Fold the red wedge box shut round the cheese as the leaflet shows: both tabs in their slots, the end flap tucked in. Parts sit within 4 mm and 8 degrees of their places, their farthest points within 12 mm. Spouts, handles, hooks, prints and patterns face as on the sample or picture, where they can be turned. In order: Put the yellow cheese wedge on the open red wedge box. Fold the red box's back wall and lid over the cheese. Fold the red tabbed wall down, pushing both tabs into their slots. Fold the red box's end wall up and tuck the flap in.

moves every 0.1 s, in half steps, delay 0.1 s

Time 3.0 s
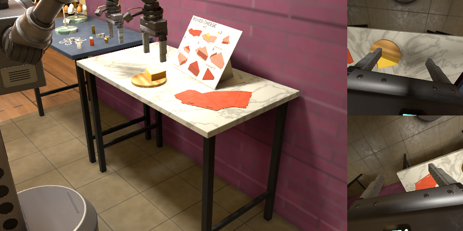C527 R482598557500600500449500586110e436519513 L428620689500600500449500586110e373543714

hold
B501500498
B503500493
R500500500 B507500486
B511500479
B515500472
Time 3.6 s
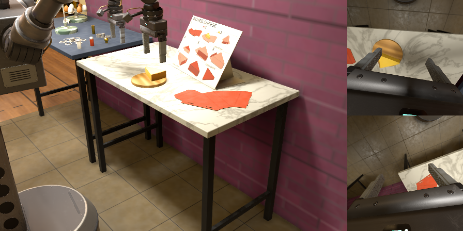C527 R482598553500600500452500588110e436519511 L433620687500600500452500588110e379543714

R502502498 B518499465
L502500498 B521499458
B524499452
B527499448
B530498441
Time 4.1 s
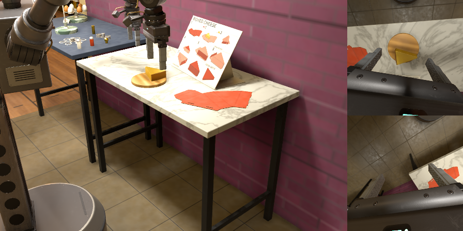C527 R485598532500600500468500595110e432519500 L460620673500600500468500595110e407543709

B533498436
R502500498 L502500498 B535498431
R499500496 B538497427
B540497422
B542497420
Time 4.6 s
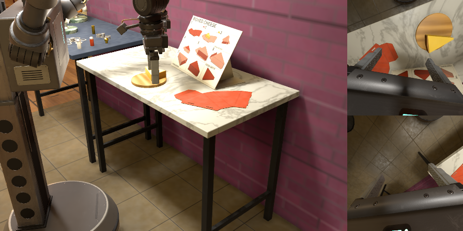C527 R482598504500600500491500600110e422519484 L490620647500600500490500600110e451543693

B543497418
B544496414
L500500498 B545496412
B545496412
B546496413
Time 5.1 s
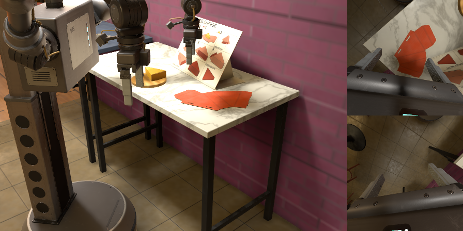C527 R469598470500600500521500598110e406519469 L520620603500600500521500598110e497543659

B546496411
B545496412
B544496413
B544496415
B543496417
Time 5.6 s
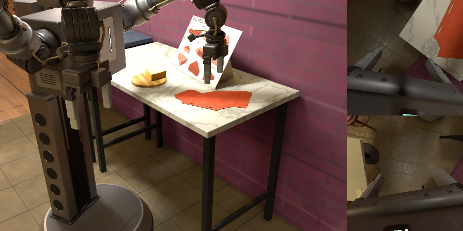C527 R445598440500600500551500586110e385519459 L535620551500600500551500586110e531543611

B542496419
B541496423
B538497428
B536497432
B533497436
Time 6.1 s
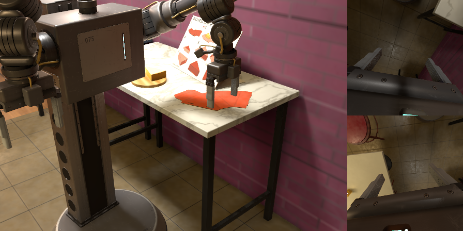C527 R415598420500600500574500567110e365519456 L534620499500600500574500567110e547543563

B531497440
L500498502 B527498448
B524498455
R503498504 B522498460
B519498465
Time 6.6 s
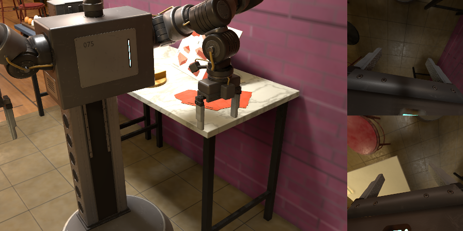C527 R395598413500600500585500553110e351519458 L526620469500600500585500553110e550543527

B515499473
L500500502 B511499479
R500498502 B507499485
R503498504 L503498506 B504499491
R502498502 B501499497
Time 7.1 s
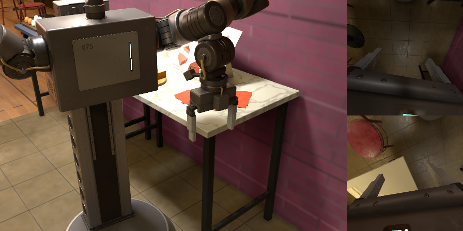C527 R389598411500600500588500548110e346519458 L523620460500600500588500548110e550543515

B500499503
B500499510
B500499517
B500499525
R504498501 L502502502 B500499532
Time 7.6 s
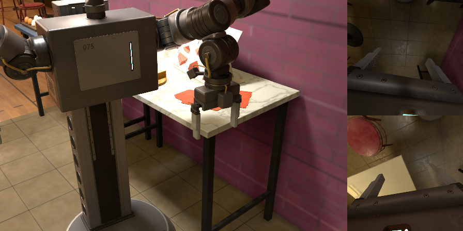C527 R398598409500600500585500553110e352519455 L529620466500600500585500553110e552543521

B500499538
B500499544
B500499549
R500500500 L500498502 B500499556
R502500500 B500499562
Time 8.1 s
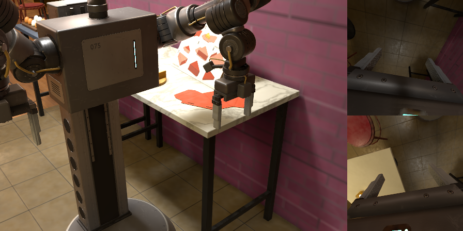C527 R422598406500600500576500565110e371519444 L543620482500600500576500565110e558543541

B501499566
L502500502 B501499570
B501499575
B500499578
B501499581
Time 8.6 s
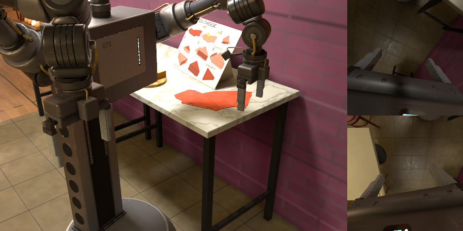C527 R462598409500600500557500582110e403519433 L560620514500600500557500582110e559543575

B501499584
R500500502 L500500502 B501499586
B500499589
B501499589
B501498591
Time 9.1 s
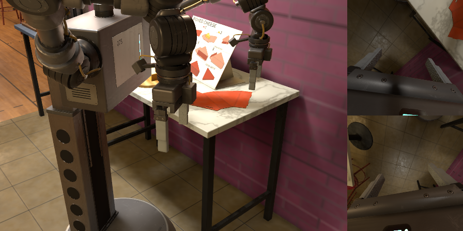C527 R508598427500600500529500596110e445519431 L569620556500600500529500596110e550543614

R500498502 B501498590
B501498591
B501498589
B501498588
B501498587
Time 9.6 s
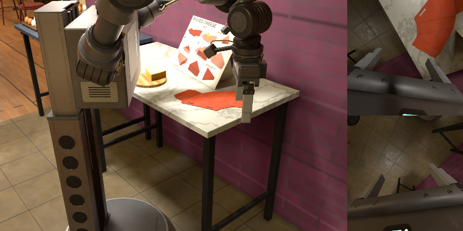C527 R551598463500600500494500600110e487519443 L563620605500600500494500600110e528543650

B502498583
R498500498 B502498582
B501498580
B501498575
B502498570
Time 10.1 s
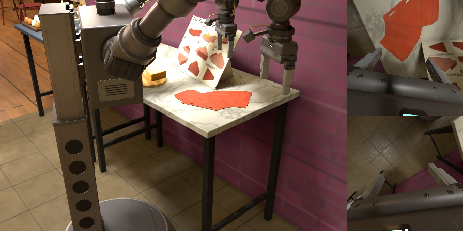C527 R572598497500600500469500595110e518519464 L548620638500600500469500595110e499543674

R498498498 B503497565
B502497562
L502500498 B502497558
B502497551
R498498498 B502497545
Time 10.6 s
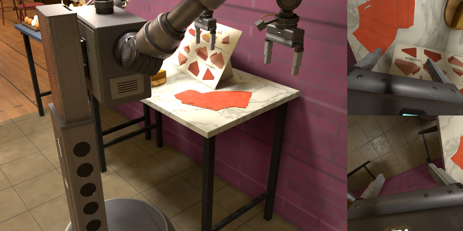C527 R584598532500600500448500585110e538519485 L528620663500600500448500585110e474543687

B502497539
B502497533
L502500498 B501497527
R500500498 L502500498 B501497521
B501497513
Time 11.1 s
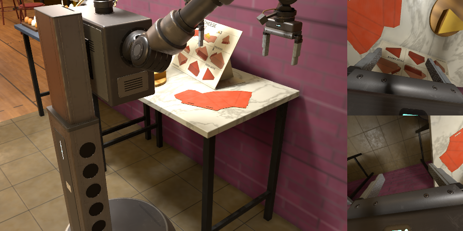C527 R586598547500600500440500580110e546519498 L518620673500600500440500580110e460543691

R499500496 B501497506
hold
hold
hold
L500500500
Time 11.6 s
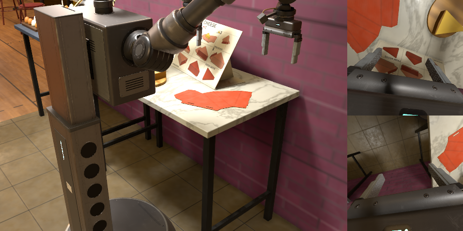C527 R587598548500600500439500579110e547519499 L517620673500600500439500579110e459543691

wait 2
B500500500
hold
R501498496502498500500
R503496491504498501500
R506496487508496501500
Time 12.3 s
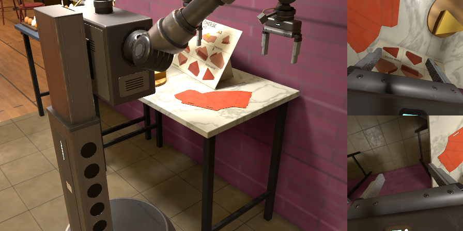C527 R587598547500600501438499579110e547519498 L517620673500600500439500579110e459543691

R509494482512494500500
R511494476516490500500
R512492472520488501500
R511494468522486501500e488526435
R513496468526484500500e487532431
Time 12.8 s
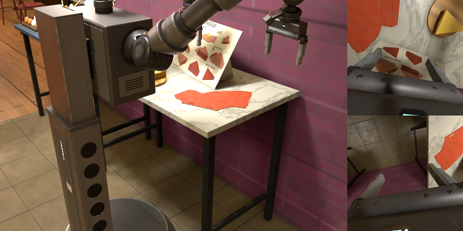C527 R589597542499599514433489574110e545524486 L517620673500600500439500579110e459543691

R515500465530482497500e487540425
R515502467534478495500
R515506467537474492500
R514512474541472490500
R513518480545470487500e492588424
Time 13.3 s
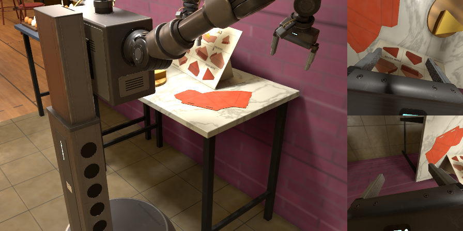C527 R593597534498592540420474555110e542538466 L517620673500600500439500579110e459543691

R513522490546468485500
R512524500548464481500
R510530515551464478500
R512538526551464476500e513626468
R512548541553466476500e520634485
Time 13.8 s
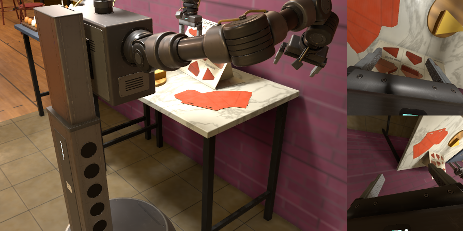C527 R596604535493566575404474513110e543566453 L517620673500600500439500579110e459543691

R510558553549470478500e528634508
R505572574546472485500e540640526
R500584593539474492500e548634551
R489594615532474497500e558626574
R478594631522472501500e559602592
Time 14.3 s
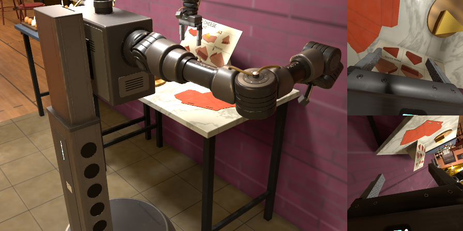C527 R597622553478536591403486482110e552598461 L517620673500600500439500579110e459543691

R464590649518468499500e559584610
R450578661512464496500e564564628
R437564668509462493500e564546640
R425550669504458487500e559522651
R420538662501456482500e550498654
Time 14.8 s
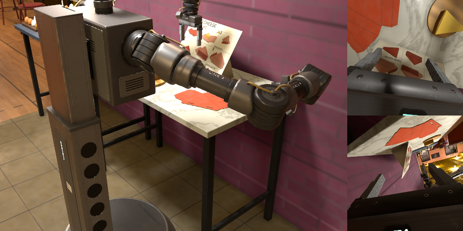C527 R584640593452528583413493452110e568613493 L517620673500600500439500579110e459543691

R414528651498454474500e545478659
R414522639495454468500e536458658
R420516624493454465500e524440656
R431512606492454459500e511424652
R443508588491456455500e502414643
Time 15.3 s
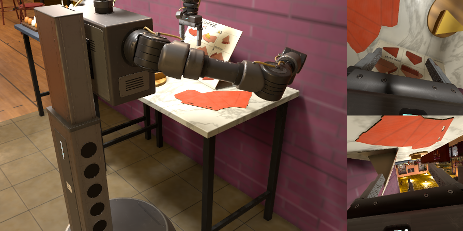C527 R565646626433546558439510421110e576602531 L517620673500600500439500579110e459543691

R460504571488460451500e490408631
R478502554486462450500e478404623
R500500538486466448500e472404606
R523500521486470448500e467408586
R543502506484476450500e465420572
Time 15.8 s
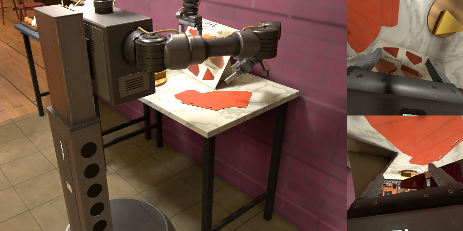C527 R561646638445578532473520406110e571579559 L517620673500600500439500579110e459543691

R561502491483480452500e466428558
R576502478483484454500e470442543
R582498469483488456500
R585496463484490460500
R583492459484494464500
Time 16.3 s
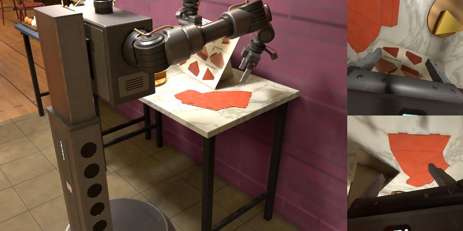C527 R577646634473595515491513401110e564565570 L517620673500600500439500579110e459543691

R577490460485494470500
R569488461486496474500
R558488467488496477500
R546488471489498481500
R535490478492498487500
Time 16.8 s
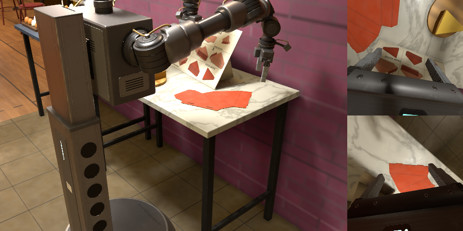C527 R594644625495600503498503400110e561561572 L517620673500600500439500579110e459543691

R522492486495500491500
R511496492
hold
hold
hold
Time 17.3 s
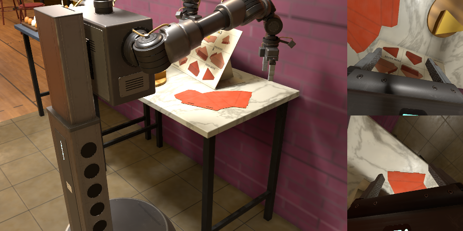C527 R598642622500600500498500400110e560560573 L517620673500600500439500579110e459543691

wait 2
L498500500500504500500
L496500503500510500500
L495502505500516500500
L495502507500520500500
L493504507502524500500
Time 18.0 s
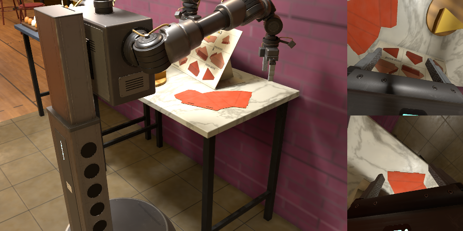C527 R598642622500600500498500400110e560560573 L517620674500600500447500585110e459543692

R500500500 L491504509502530500500
L490504512502536500500
L488504512502540500500
L486506512502544500500
L484508515500548502500
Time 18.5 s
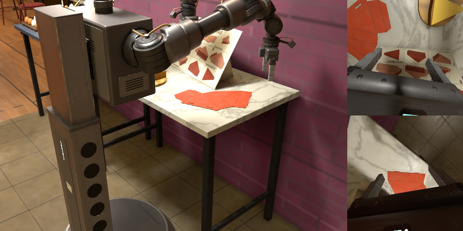C527 R598643622500600500498500400110e560560573 L514621676500600501471499596110e456542694

L484508517500554502500e488506514
L482508517502558502500e486506514
L480508515502562502500
L478510515502566502500
L478510517502570502500
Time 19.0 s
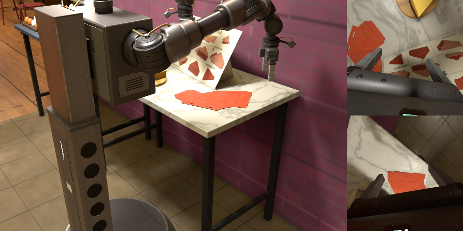C527 R598643622500600500498500400110e560560573 L510623680500600502519498598110e452543697

L476510518502572502500
L474510518500576502500
L474512516501578504500
L472514516501580504500e478508517
L472514516501582504500e478508517
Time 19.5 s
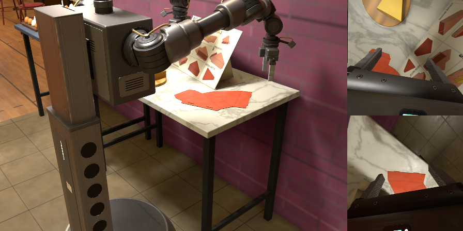C527 R598642622500600500498500400110e560560573 L504626684500600504573498568110e447543700

L472514516501584504500e474508518
L470514517501586504500
L470514513501586504500
L470514513501586504500
L469514511501588504500
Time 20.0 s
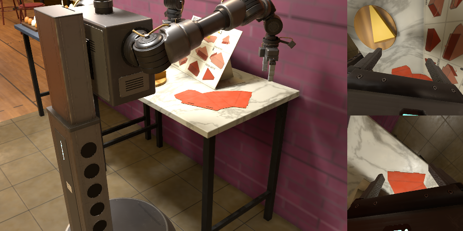C527 R598642622500600500498500400110e560560573 L496630688500600504600501496110e441544704

L467514511501588504500
L467514511499588504500
L467514511499588504500
L471514508498586502500
L471514507498584502500
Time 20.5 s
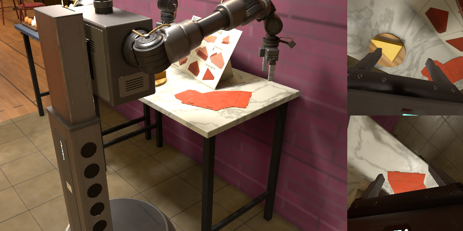C527 R598642622500600500498500400110e560560573 L490633691499600504576503435110e434545708

L468514505498582502500
L470514505498578502500
L472512502498576502500
L472512502498574502500
L474512502498572502500
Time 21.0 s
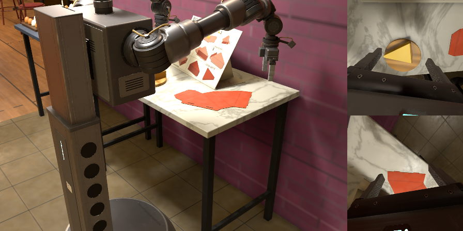C527 R598642622500600500498500400110e560560573 L482637692500600503518503402110e428547711

L474512500498568502500
L476512500498566502500
L478510499498560502500
L478510499498556500500
L480508499498552500500
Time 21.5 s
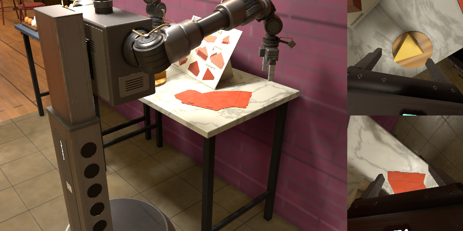C527 R598642622500600500498500400110e560560573 L476640692500600502464501407110e423549713

L482508499498548500500e484500504
L484506498500544500500e488498502
L486506498500538500500e490498502
L488506498498532500500
L490504498498526500500
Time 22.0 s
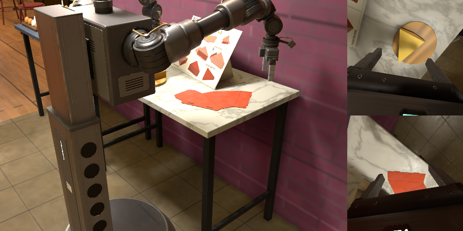C527 R598642622500600500498500400110e560560573 L472641692500600501432501427110e420549714

L492504499498522500500
L494502499500518500500
L496502499500512500500
hold
L498500498500502500500
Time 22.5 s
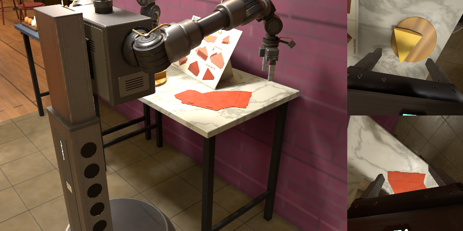C527 R598643622500600500498500400110e560560573 L471642692500600500421500438110e419550714

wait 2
L500500500
L500500500500500500482
L500514500
L500534500500500500474
L502564502
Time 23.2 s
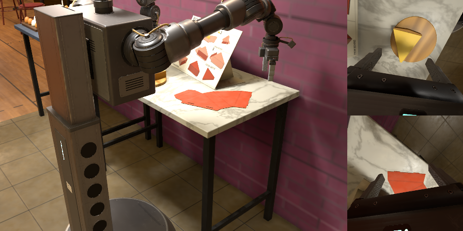C527 R598642622500600500498500400110e560560573 L470644692500600500421500439099e419552715

L503586504
L502588502e526552510
L500576500
L500556500
L500542498500500500500e507538507
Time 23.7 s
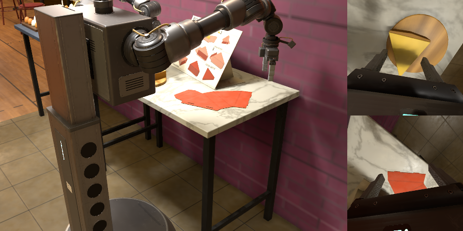C527 R598643622500600500498500400110e560560573 L471663692500600500421500439084e425564717

L500524500e503528506
L500510500
hold
hold
hold
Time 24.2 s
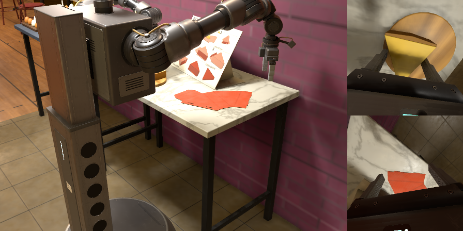C527 R598642622500600500498500400110e560560573 L471667692500600500421500439084e425567718

R500500500 L500500500500500500495
hold
hold
L500500498500500500495
hold
L500500500500500500495
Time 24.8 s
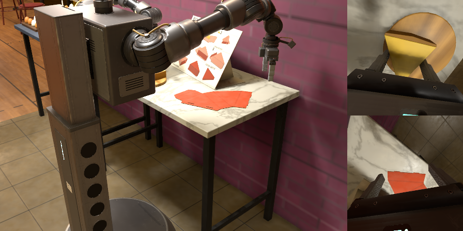C527 R598643622500600500498500400110e560560573 L471667692500600500421500439074e425567718

hold
L498500500500500500495
hold
L500498500500500500495
L500498500
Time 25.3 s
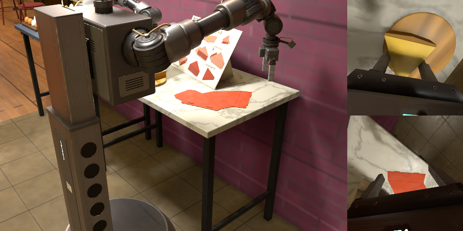C527 R598643622500600500498500400110e560560573 L471667692500600500421500439064e425567718

hold
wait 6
L500482498
L503468495500496500500
L514460484500482500500
L526466470500462500500
